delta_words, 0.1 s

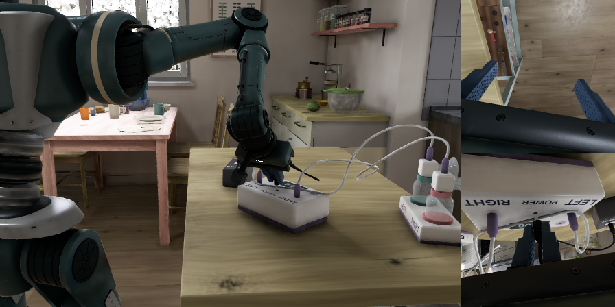R 105 272 881, 33 71 62, -89 1 46, 12. L -314 123 1211, 0 100 0, -98 0 19, 110. Base. Camera 374, 0 24 97, 100 -1 0

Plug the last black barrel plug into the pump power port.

R right 1 down 6 away 1 close 11 L right 0
